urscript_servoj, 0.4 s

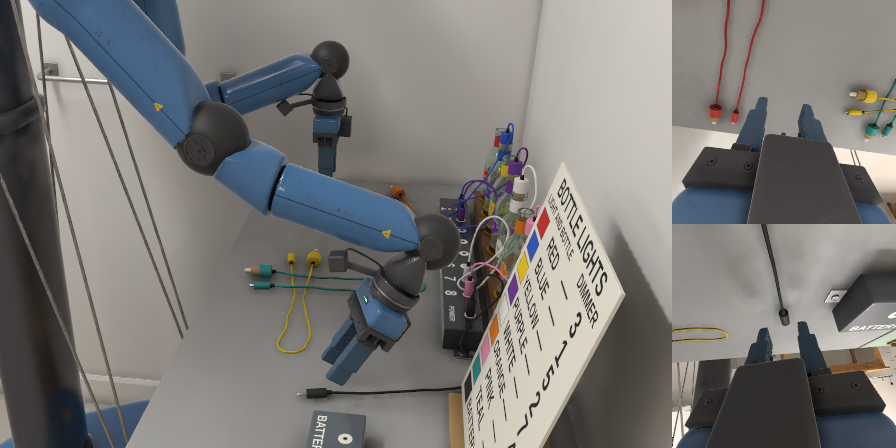R joints 5 37 40 -12 -107 -21, 506 -299 53, -52 -15 -84, 27 -96 1, 34. L joints 6 0 114 0 -113 -6, 420 251 127, 0 0 -100, 0 -100 0, 41. Torso joints 737. Base. Camera 586 -1146 675, -9 90 -43, 99 12 3
servoj([0.0914, 0.6373, 0.6923, -0.2087, -1.8692, -0.3676]) # right
rq_move(162) # right
servoj([0.1020, -0.0057, 1.9848, -0.0003, -1.9759, -0.1010]) # left
rq_move(144) # left
set_torso([0.737])
set_base([0.000, 0.000, 0.0000])

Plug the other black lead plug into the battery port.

servoj([0.1075, 0.6864, 0.4739, -0.2097, -1.7370, -0.3293]) # right
set_base([0.000, 0.000, 0.0003])
